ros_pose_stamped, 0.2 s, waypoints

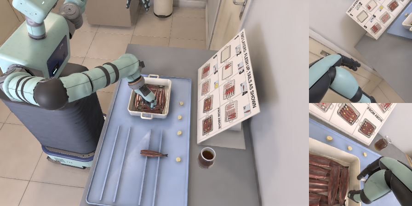R 585 -130 70, -8 4 -100, 87 -48 -9, 17, tips 13 19 105, 13 60 106, 6 36 62. L 434 323 225, 0 0 -100, -100 0 0, 81, tips 13 10 103, 18 -89 104, 3 -90 105. Base. Camera 725 -654 827, -12 58 -81, 98 20 0
right_pose: {position: {x: 0.5851, y: -0.1300, z: 0.0700}, orientation: {x: -0.859, y: -0.510, z: 0.023, w: 0.039}}
right_gripper: {position: 0.0167}
right_thumb: {thumb_x: 0.0127, thumb_y: 0.0190, thumb_z: 0.1047}
right_index: {index_x: 0.0130, index_y: 0.0603, index_z: 0.1057}
right_middle: {middle_x: 0.0057, middle_y: 0.0364, middle_z: 0.0617}
left_pose: {position: {x: 0.4343, y: 0.3228, z: 0.2246}, orientation: {x: 0.707, y: -0.707, z: -0.001, w: 0.001}}
left_gripper: {position: 0.0806}
left_thumb: {thumb_x: 0.0128, thumb_y: 0.0103, thumb_z: 0.1033}
left_index: {index_x: 0.0178, index_y: -0.0891, index_z: 0.1042}
left_middle: {middle_x: 0.0034, middle_y: -0.0896, middle_z: 0.1052}
base: {forward: 0.0000, left: 0.0000, turn_left: 0.000}

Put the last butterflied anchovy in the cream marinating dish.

right_pose: {position: {x: 0.5973, y: -0.1708, z: 0.0685}, orientation: {x: -0.918, y: -0.394, z: 0.013, w: 0.031}}
right_gripper: {position: 0.0172}
right_thumb: {thumb_x: 0.0129, thumb_y: 0.0196, thumb_z: 0.1047}
right_index: {index_x: 0.0130, index_y: 0.0600, index_z: 0.1057}
right_middle: {middle_x: 0.0057, middle_y: 0.0365, middle_z: 0.0614}
left_pose: {position: {x: 0.4340, y: 0.3230, z: 0.2247}, orientation: {x: 0.707, y: -0.707, z: -0.001, w: 0.001}}
base: {forward: 0.0000, left: 0.0002, turn_left: 0.000}
